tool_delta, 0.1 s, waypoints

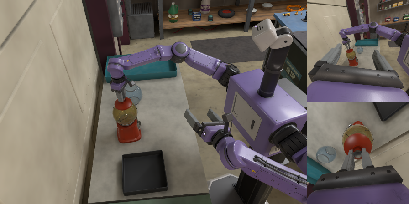R -228 914 1013, 0 100 0, -37 0 -93, 25. L 127 664 628, -39 7 92, 86 38 34, 94. Base. Camera 1222, -4 69 73, 100 6 0

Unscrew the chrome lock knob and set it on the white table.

R508467478500500528475 L500500501 B501500500
